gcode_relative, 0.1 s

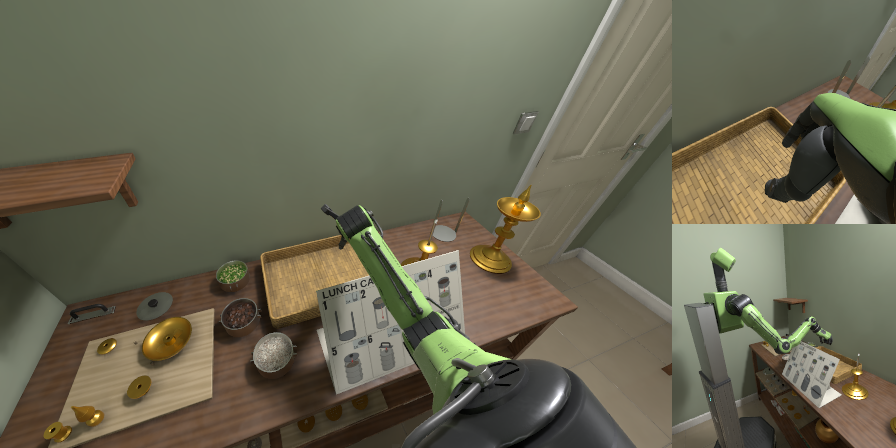R 598 -402 235, 35 15 -92, 29 -96 -4, 29, tips 15 16 125, 15 78 125, 7 44 74, -10 40 66. Base. Head -33 40. Camera 121 -47 803, 64 -42 -64, -55 -84 0

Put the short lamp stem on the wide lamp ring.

G91 G1 X9.2 Y21.0 Z3.3 A0.2 B0.1 C4.0 S29.1
